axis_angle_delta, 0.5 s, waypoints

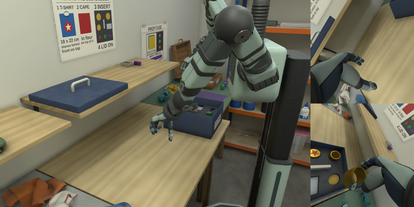R 319 -386 301, 0 0 -100, 93 36 0, 49, tips 13 5 104, 20 66 105, 5 68 105, -9 36 47. L 399 241 221, 0 0 -100, -84 54 0, 66, tips 13 1 105, 20 -78 105, 5 -79 105, -8 -34 55. Base. Camera 293 1046 693, 15 -91 -39, -99 -16 0

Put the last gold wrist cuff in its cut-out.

right position: 1.3 1.0 -12.6; rotation: -0.33 -0.16 0.93 0.1; gripper: 3.4; thumb: 0.1 1.3 0.0; index: 0.0 -0.7 -0.1; middle: 0.0 -0.7 -0.2; ring: 0.0 0.0 0.0
left position: 0.0 0.0 0.0; gripper: 6.7; thumb: 0.0 0.0 0.0; index: 0.0 0.0 0.0; middle: 0.0 0.0 0.0; ring: 0.0 0.0 0.0
base: 0.0 0.0 0.0
